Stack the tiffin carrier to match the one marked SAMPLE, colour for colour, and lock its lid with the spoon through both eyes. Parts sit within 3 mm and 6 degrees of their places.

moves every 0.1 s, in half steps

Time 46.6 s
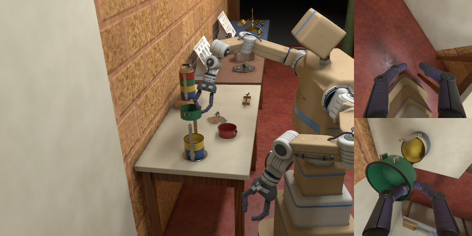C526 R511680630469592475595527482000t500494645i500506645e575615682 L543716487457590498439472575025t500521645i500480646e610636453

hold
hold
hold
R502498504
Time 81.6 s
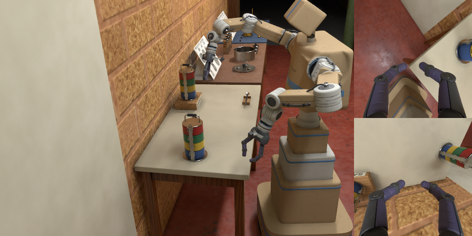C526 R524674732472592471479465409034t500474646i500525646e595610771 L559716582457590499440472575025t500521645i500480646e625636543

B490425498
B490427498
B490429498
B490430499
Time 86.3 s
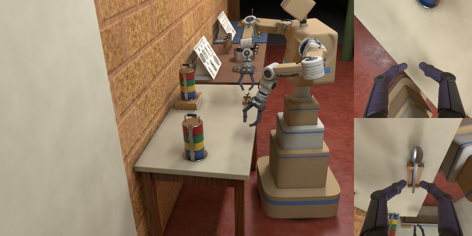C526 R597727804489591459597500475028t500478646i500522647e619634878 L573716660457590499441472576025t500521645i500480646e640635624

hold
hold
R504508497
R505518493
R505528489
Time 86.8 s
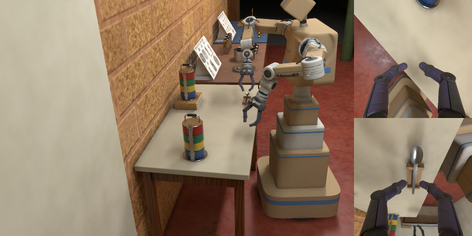C526 R597729803489591459597500475028t500478646i500522647e618636877 L573716660457590499441472576025t500521645i500480646e640635624

R504538485
R504540487
R503536492
R503526496
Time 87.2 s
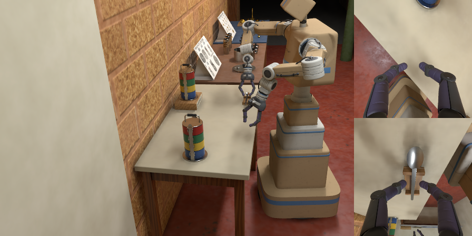C526 R597737801490591459597500475028t500478646i500522647e616642874 L573716660457590499441472576025t500521645i500480646e640635624

R504518499
R502508502
hold
hold
R502496500t500506500i500494500
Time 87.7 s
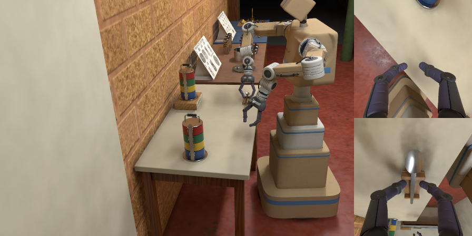C526 R598740800489591459597500475028t500478646i500522647e616644874 L573716660457590499441472576025t500521645i500480646e640635624

R502494500
Rt500506500i500494500
Rt500506500i500494500
Rt500506500i500494500
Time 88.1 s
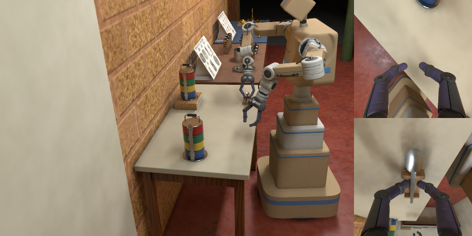C526 R598739800489591459597500475014t500485646i500515647e616644873 L573716660457590499441472576025t500521645i500480646e640635624

Rt500506500i500494500
Rt500506500i500494500
Rt500504498i500494497
Rt500508495i500486493
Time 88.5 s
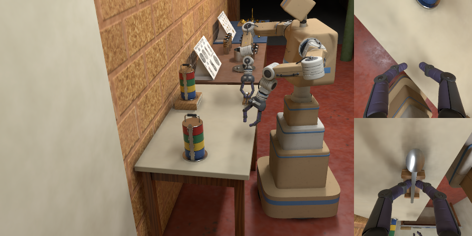C526 R597739800489591459597500475006t500489647i500512648e616644873 L573716660457590499441472576025t500521645i500480646e640635624

Rt500513493i500479489
Rt500514493
Ri500480490
hold
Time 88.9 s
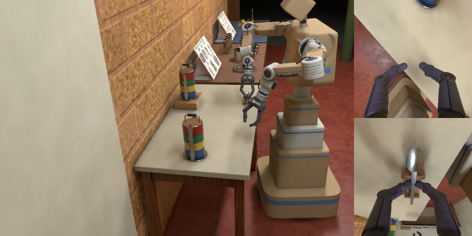C526 R598739800489591459597500475004t500490646i500511646e616644873 L573716660457590499441472576025t500521645i500480646e640635624

hold
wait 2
R501486504
R499474506498502500500e503478508
R490458513498508500500
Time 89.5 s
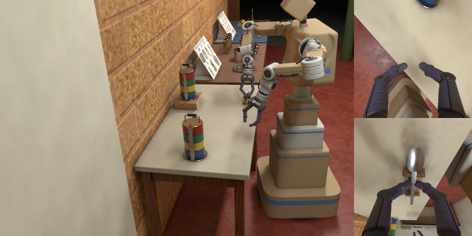C526 R597737801489591459597500474004t500490646i500511646e616642874 L573716660457590499441472576025t500521645i500480646e640636624

R475446522500516500500
R456448536500524500500
R444462546500532500500
R442470548500534500500
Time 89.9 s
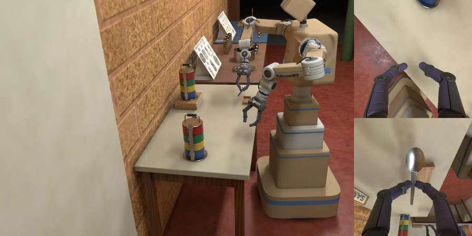C526 R589728807483590461591500459004t500490646i500511646e619635879 L573716660457590499441472576025t500521645i500480646e640636624

R444472546500532500500
R453476539500526500500
R464480531500520500500
R475486522500514500500
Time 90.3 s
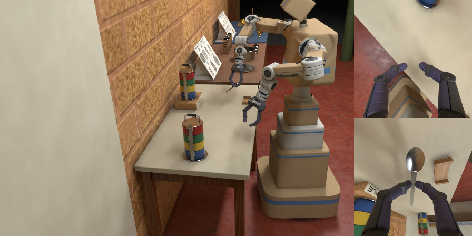C526 R579724815476590465582499443004t500490646i500511646e622633881 L573716660457590499441473576025t500521645i500480646e640636624

R484490514500510502500
R493494507500506502500
hold
hold
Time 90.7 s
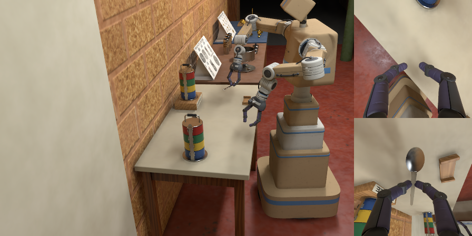C526 R576722817474590466579500438004t500490646i500511646e622633881 L573716660457590499441473576025t500521645i500480646e640636624

hold
hold
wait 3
B501501503
B505505511
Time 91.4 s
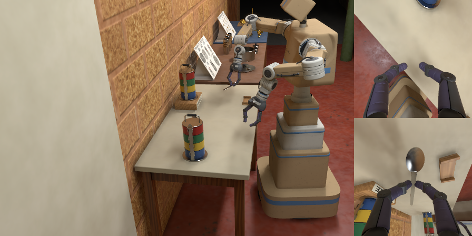C526 R575722816474590466579500439004t500490646i500511646e621633881 L574716659457590499441473576025t500521645i500480646e640636624

R502498500 B510511523
B515517536
B520523548
B524529559
